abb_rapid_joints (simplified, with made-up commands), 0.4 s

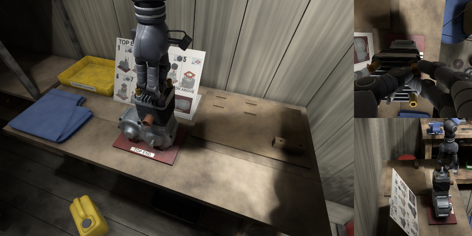R joints 132 9 -99 119 -65 35 35, 496 148 305, -1 1 -100, -99 16 1, 0, tips 0 -11 176, 15 15 178, -15 2 175. Torso joints 612. Base. Camera 133 15 607, 66 15 -74, 21 -98 0
MoveAbsJ [132.4,8.6,-99.1,119.3,-65.0,35.1,34.6], v10, fine, tool0;
g_MoveTo 0.0;
Set_thumb [0.0,-10.8,176.1];
Set_index [15.2,15.0,177.5];
Set_middle [-15.2,1.8,175.0];
Set_torso [611.7];
Set_base [0.0,0.0,0.0];

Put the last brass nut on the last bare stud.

MoveAbsJ [130.9,9.0,-97.4,119.2,-67.5,34.5,62.3], v20, fine, tool0;
g_MoveTo 0.5;
Set_thumb [0.0,0.2,171.2];
Set_index [15.2,-0.5,170.8];
Set_middle [-15.2,-1.3,173.4];
